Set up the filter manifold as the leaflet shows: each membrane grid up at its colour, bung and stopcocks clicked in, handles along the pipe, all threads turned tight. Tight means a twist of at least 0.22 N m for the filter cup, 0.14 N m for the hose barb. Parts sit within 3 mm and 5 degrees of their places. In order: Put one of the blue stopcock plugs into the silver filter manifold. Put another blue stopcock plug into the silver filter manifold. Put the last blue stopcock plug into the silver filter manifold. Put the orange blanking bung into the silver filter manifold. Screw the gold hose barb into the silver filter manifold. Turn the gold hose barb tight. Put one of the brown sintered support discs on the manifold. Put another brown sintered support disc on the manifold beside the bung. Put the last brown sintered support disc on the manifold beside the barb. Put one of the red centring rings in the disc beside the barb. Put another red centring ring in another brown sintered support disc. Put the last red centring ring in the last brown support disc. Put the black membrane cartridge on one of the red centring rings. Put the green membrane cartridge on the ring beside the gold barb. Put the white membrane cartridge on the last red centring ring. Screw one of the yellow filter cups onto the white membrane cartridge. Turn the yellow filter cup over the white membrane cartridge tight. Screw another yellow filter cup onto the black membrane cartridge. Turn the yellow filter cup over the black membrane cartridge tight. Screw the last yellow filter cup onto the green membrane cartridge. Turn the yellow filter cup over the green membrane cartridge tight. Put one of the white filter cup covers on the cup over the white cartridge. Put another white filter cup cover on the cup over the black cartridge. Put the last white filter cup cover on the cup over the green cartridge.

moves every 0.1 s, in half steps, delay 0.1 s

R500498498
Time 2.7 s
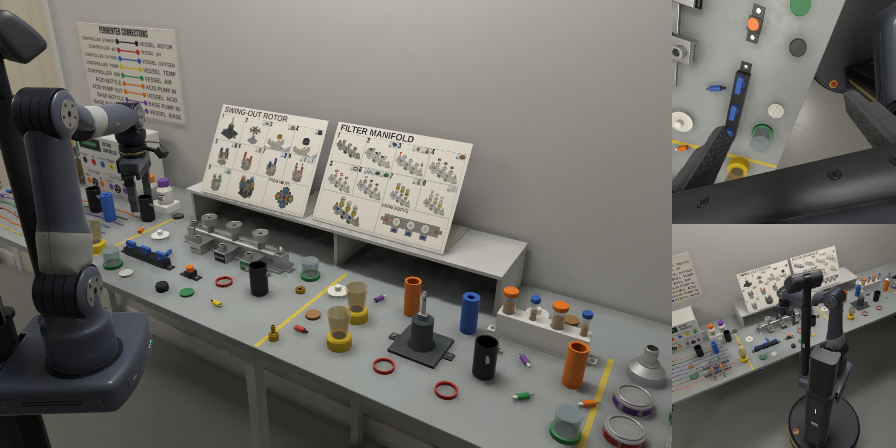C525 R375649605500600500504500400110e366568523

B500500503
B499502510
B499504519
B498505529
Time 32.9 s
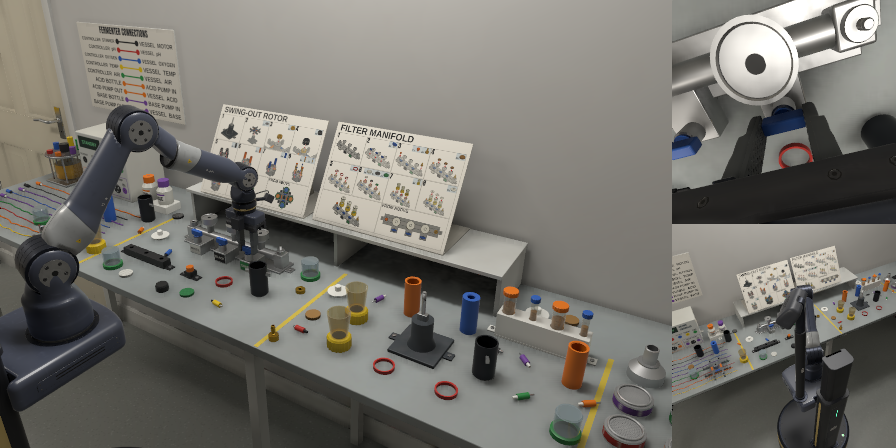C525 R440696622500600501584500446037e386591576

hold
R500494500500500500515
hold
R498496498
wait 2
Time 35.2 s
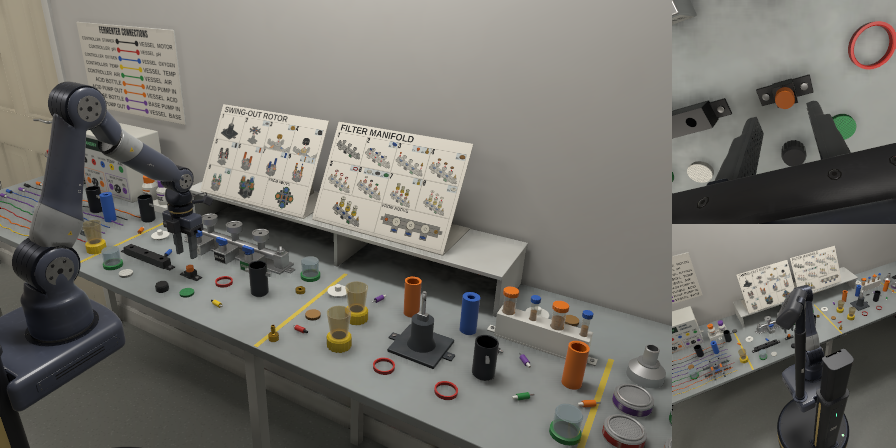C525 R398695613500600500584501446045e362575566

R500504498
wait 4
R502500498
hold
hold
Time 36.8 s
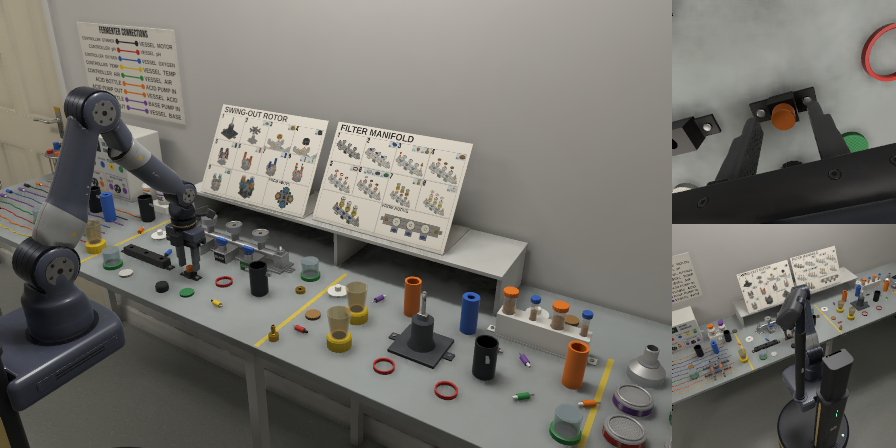C525 R399705613499600500584501446045e367579572

hold
hold
R500498500500500500468
hold
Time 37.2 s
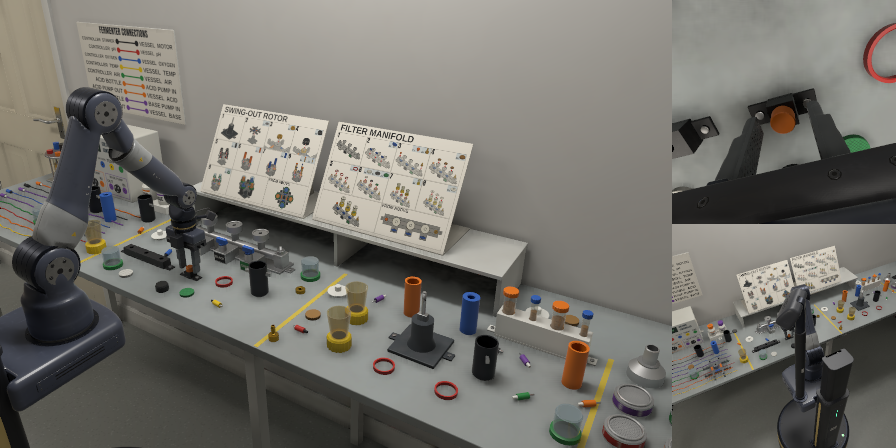C525 R399706613499600500584501446045e368579573

hold
hold
hold
hold
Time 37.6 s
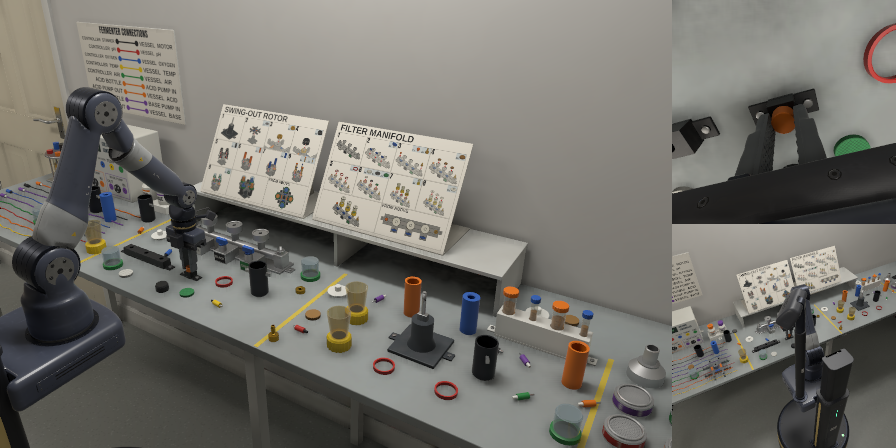C525 R399706613499600500584501446021e368579573

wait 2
R500488498502500500490
R500474500
R499452504
R498432510
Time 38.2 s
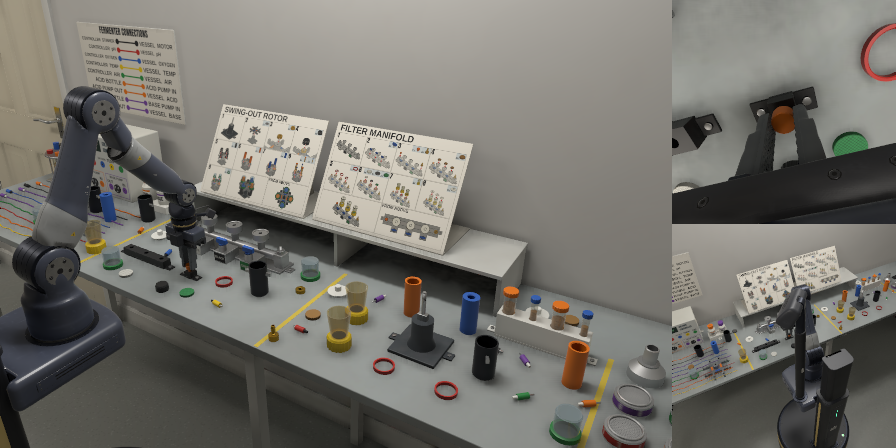C525 R399703613499600501584501446020e367578571

R494420527498500500500
R491424549
R488438573
R486456585
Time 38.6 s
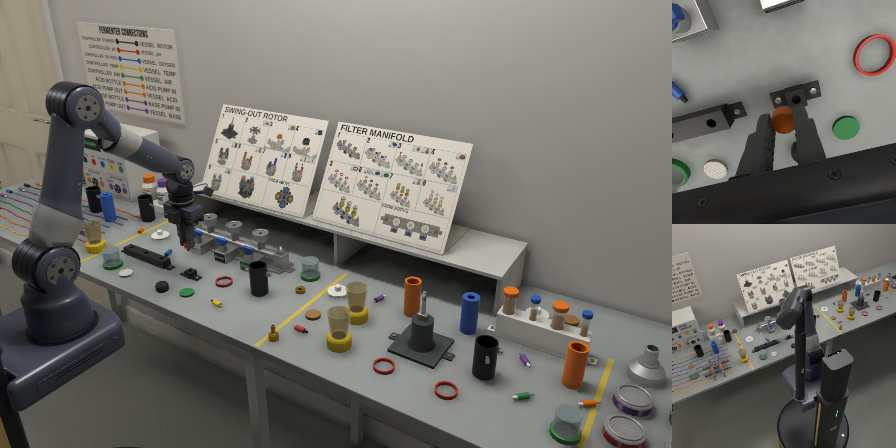C525 R397687620500600500584501446020e360574566

R484474593
R483486597
R483494599
R483500597
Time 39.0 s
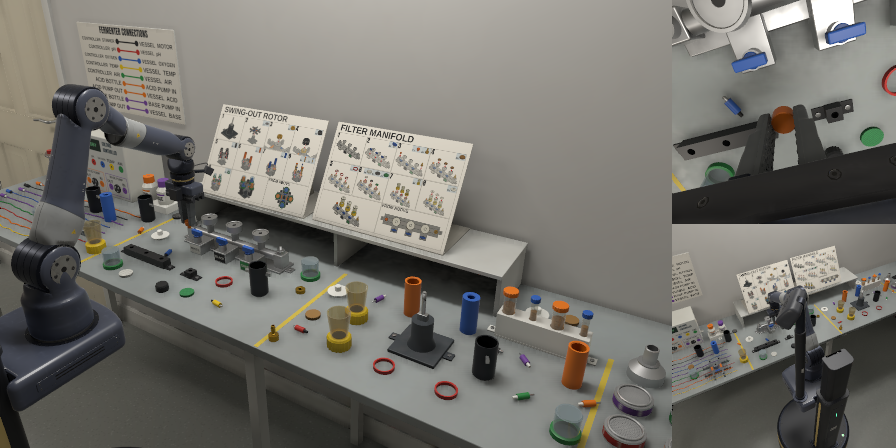C525 R394680640499600500584500446020e360578576

R483506599
R481510596
R484516584
R487522571
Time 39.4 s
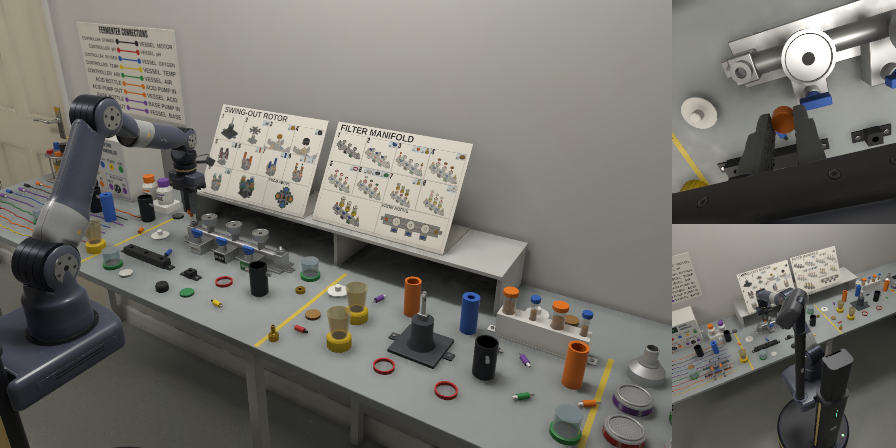C525 R390681662499600500584501447020e362588590

R493524543
R498520518
R499510504
hold
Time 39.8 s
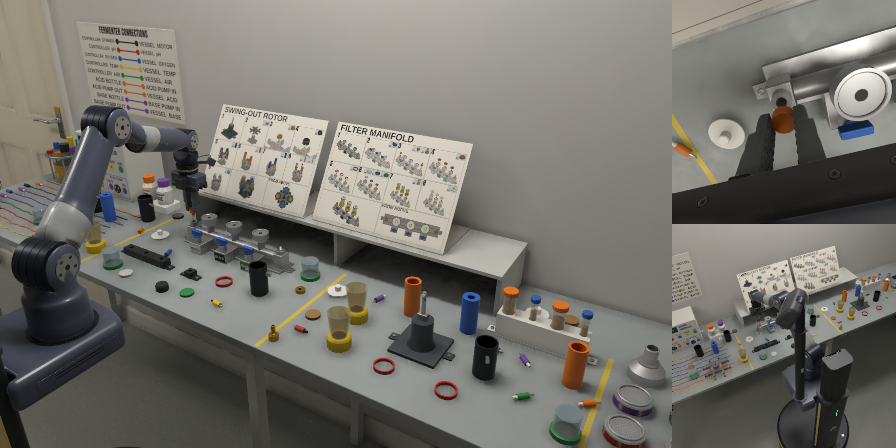C525 R388686673499600500585501447020e362596599

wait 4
R501498496
hold
R501496496
hold
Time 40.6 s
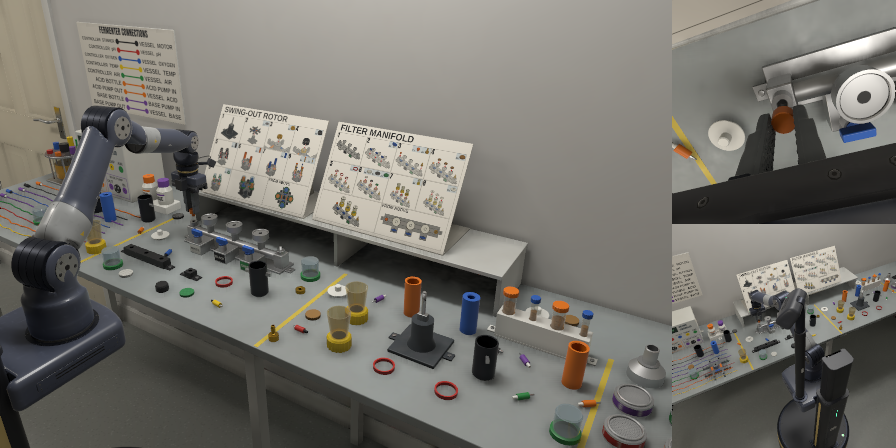C525 R388687673499600500585501447020e362596599

hold
R498508498
R498516500500500498500
R498520500
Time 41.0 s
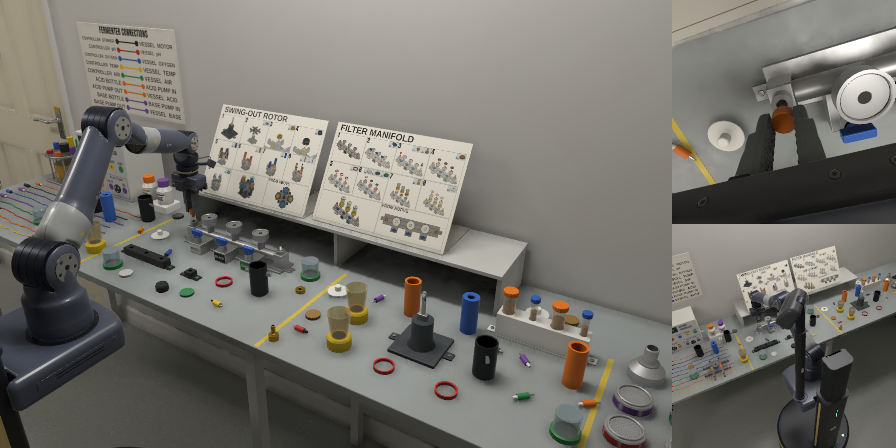C525 R388688673499600500585501447020e362596599

R498518498
R500518498
R500516498
R501518496
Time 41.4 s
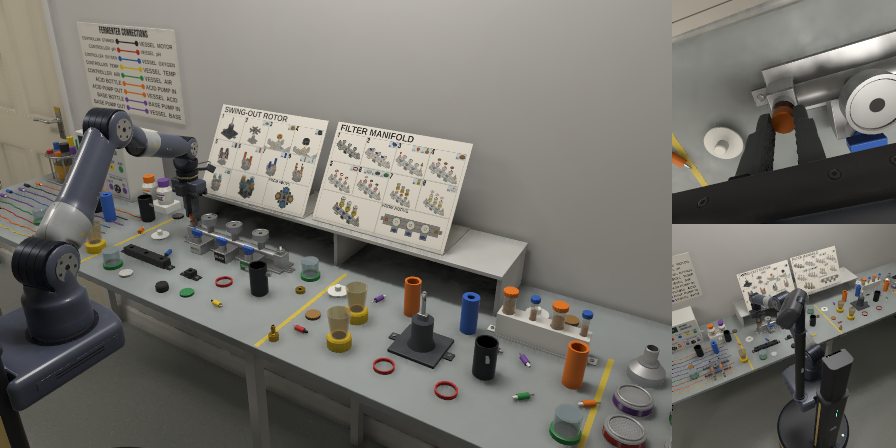C525 R388692673500600500585500447020e362597600

R501524496
R501526496
R501528496
R501522496
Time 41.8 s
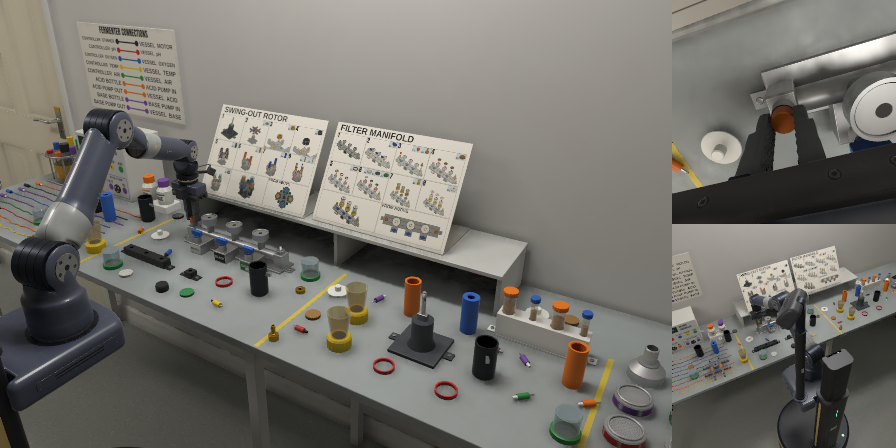C525 R388694673500600501585500447020e362598601

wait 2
R501516496
R501508496
R501502496
R501496496
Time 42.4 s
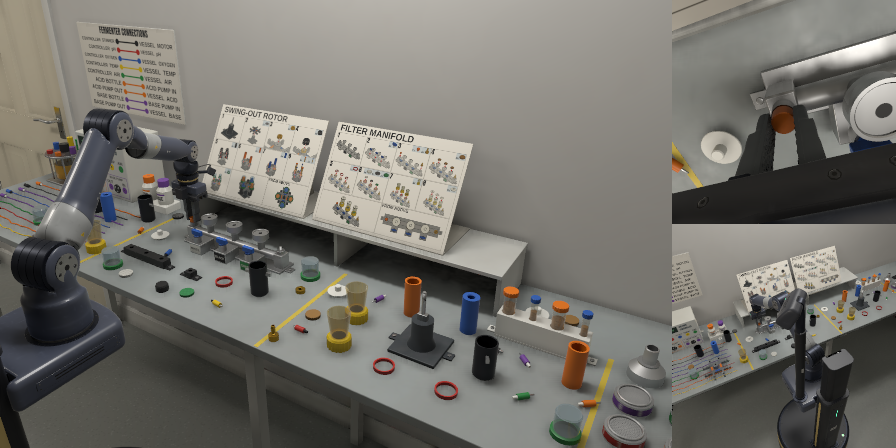C525 R388694673500600501585500447020e362598601

hold
R501494496
hold
hold
R501494496500500500515
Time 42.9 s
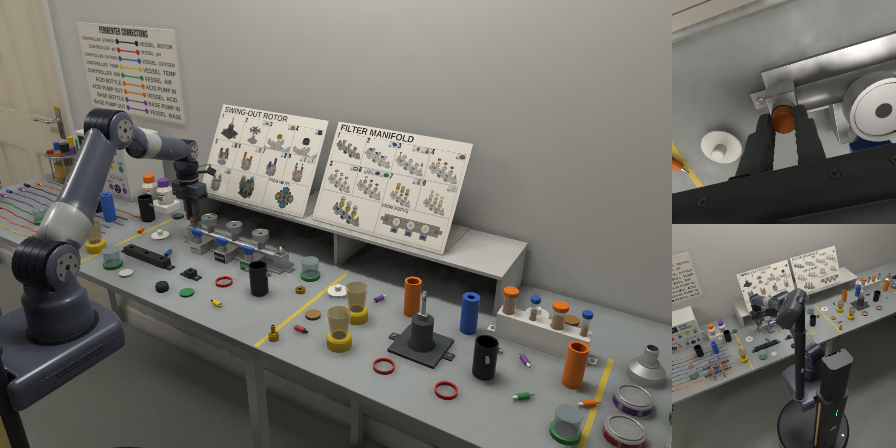C525 R388694673500600501585500447020e362598601

hold
R500496498
hold
hold
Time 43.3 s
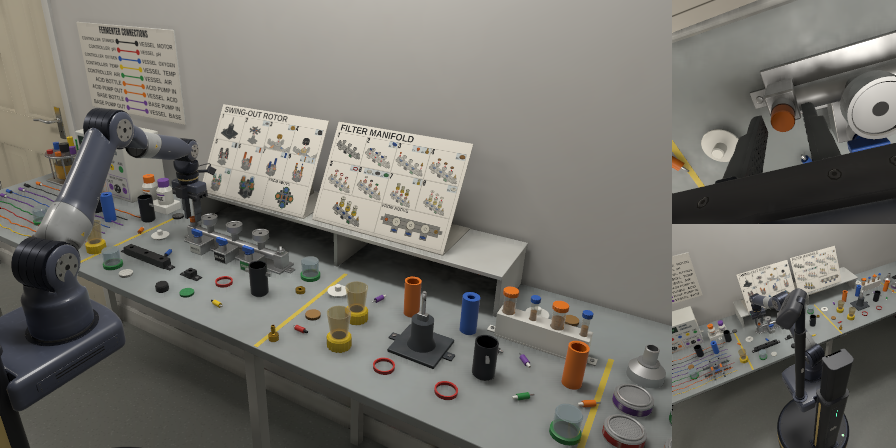C525 R388693673500600501585500447035e362598601

hold
R500486498
R503470495
R511452478
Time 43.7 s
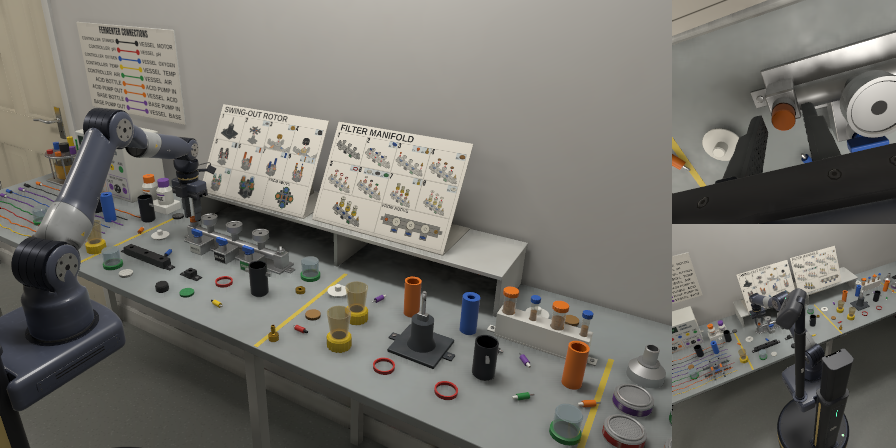C525 R388692673500600500585500447035e362598601

R524442456
R539450433
R549466414500500500512
R553478407
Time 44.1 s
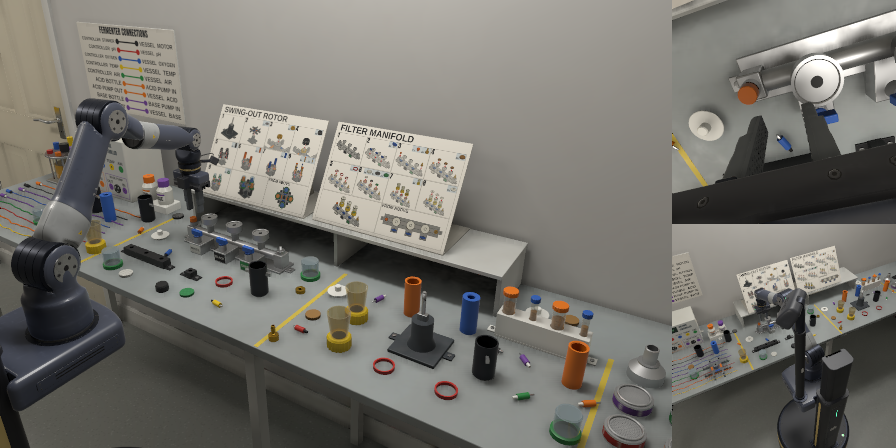C525 R394681662500600501585500447035e363590592

R553484405
R554490403
R554492403
R553494405
